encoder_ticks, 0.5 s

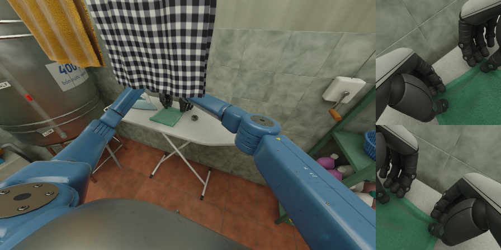R joints 80 -19 -87 39 -134 51 -113, 893 386 905, 8 24 -97, 98 14 12, 8, tips 23 51 176, 30 82 178, 6 80 177, -17 77 172, -39 79 155. L joints 51 44 -25 66 66 -73 -10, 890 513 905, -5 -17 -98, -98 22 1, 15, tips 22 -49 176, 30 -85 178, 6 -85 177, -17 -81 173, -39 -84 155. Torso joints 338. Camera 137 37 1459, 70 28 -66, 37 -93 0
2956,1826,1055,2493,529,2632,760,8,23,51,176,30,82,178,6,80,177,-17,77,172,-39,79,155,2629,2553,1763,2803,2799,1220,1939,15,22,-49,176,30,-85,178,6,-85,177,-17,-81,173,-39,-84,155,338

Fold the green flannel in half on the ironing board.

2963,1839,1059,2532,542,2667,772,25,21,41,176,30,92,178,6,91,178,-17,92,172,-39,95,155,2584,2579,1793,2858,2817,1252,1946,31,21,-39,176,30,-94,178,6,-94,178,-18,-95,173,-39,-98,155,338
